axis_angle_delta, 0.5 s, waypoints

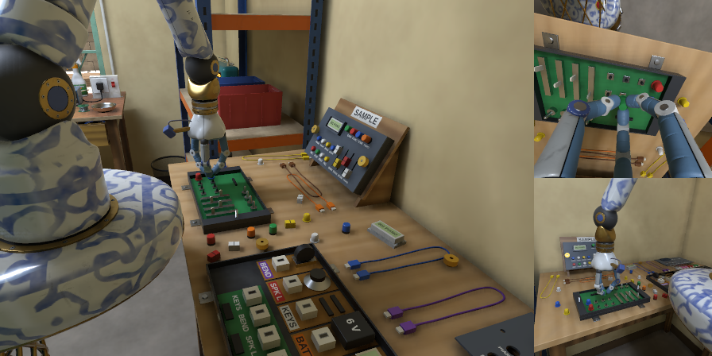R 325 314 67, 1 0 -100, 33 94 1, 10, tips 0 -13 146, 11 6 145, -11 7 146. Base. Camera 200 -479 426, 30 85 -43, 95 -32 1

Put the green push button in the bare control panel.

position: -2.2 3.1 -1.3; rotation: 0.62 0.78 -0.02 0.5; gripper: 0.0; thumb: 0.0 0.8 -0.4; index: -1.1 -0.6 -0.6; middle: 1.1 -0.7 -0.6
base: 0.0 0.0 0.0
